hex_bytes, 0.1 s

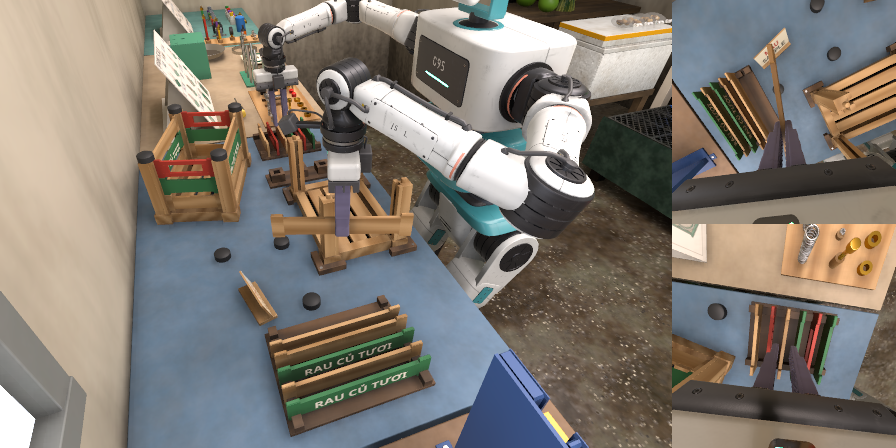R -185 578 1230, 0 100 0, 94 0 34, 20. L 8 468 560, -1 100 -1, -1 1 100, 6. Base. Camera 667, 0 64 77, 100 1 0

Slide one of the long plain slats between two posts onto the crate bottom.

800800800800800800D757C7945772804804960FFF800800800
